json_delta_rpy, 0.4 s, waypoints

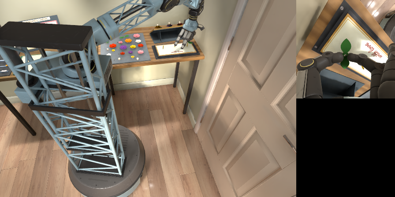R 721 -563 863, -8 6 -100, -80 60 10, 8, tips 0 -18 158, 30 114 166, 0 14 161, -30 114 166. Camera -615 -398 1691, 65 7 -75, 11 -99 0

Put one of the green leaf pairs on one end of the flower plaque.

{"arm": {"position": {"x": 0.2, "y": -2.0, "z": -10.0}, "rotation": {"roll": -0.2, "pitch": -0.1, "yaw": 0.2}, "grip": 0.00, "thumb": {"thumb_x": 0.0, "thumb_y": 2.5, "thumb_z": -1.3}, "index": {"index_x": 0.0, "index_y": -0.1, "index_z": 0.1}, "middle": {"middle_x": 0.0, "middle_y": -3.4, "middle_z": -2.1}, "ring": {"ring_x": 0.0, "ring_y": -0.1, "ring_z": 0.1}}}
